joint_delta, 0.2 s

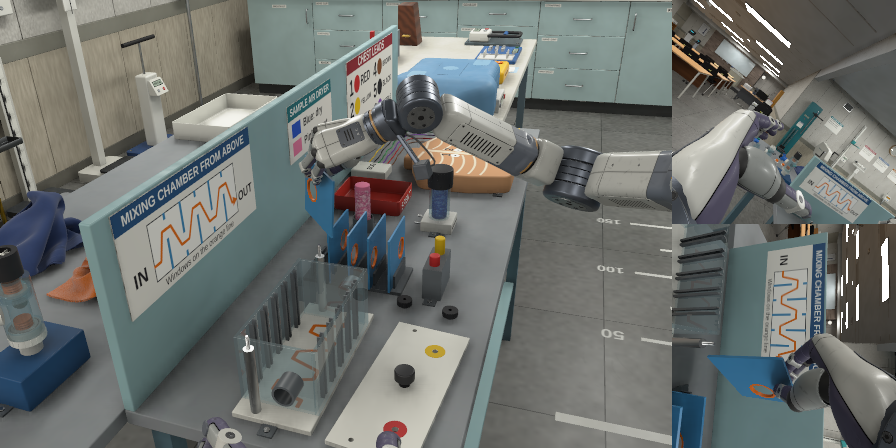R joints 44 59 -19 96 46 -64 -32, 652 -487 255, 45 -54 -71, 82 56 9, 0, tips 14 40 124, 21 53 126, 5 53 125, -10 43 56, -22 41 51. L joints 23 22 17 118 72 -56 48, 563 233 368, 35 -94 -3, -90 -32 -31, 96, tips 15 12 123, 21 -106 124, 4 -106 125, -13 -107 122, -28 -104 102. Torso joints 678. Base. Camera 501 525 674, 11 -89 -45, -99 -10 -4

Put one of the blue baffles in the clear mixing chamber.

R487517511522600526415500t504526488i499485493m500488493r500500500l501500500 B500500500
